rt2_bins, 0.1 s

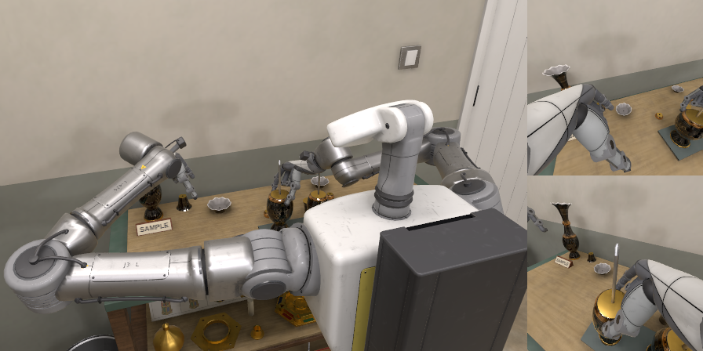R 534 61 947, -9 50 -86, 98 18 0, 43, tips 12 9 134, 17 88 136, 7 49 67, -11 47 60. L 531 321 1035, -1 -50 -86, -100 0 0, 66, tips 10 5 134, 16 -107 135, 7 -47 80, -11 -43 71. Base. Camera -466 381 1593, 85 -23 -48, -27 -96 -3

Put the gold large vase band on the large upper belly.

0 129 128 127 128 128 128 147 128 128 128 128 128 128 128 128 128 128 128 128 128 128 128 128 128 128 94 128 128 128 128 128 128 128 128 128 128 128 128 128 128 128
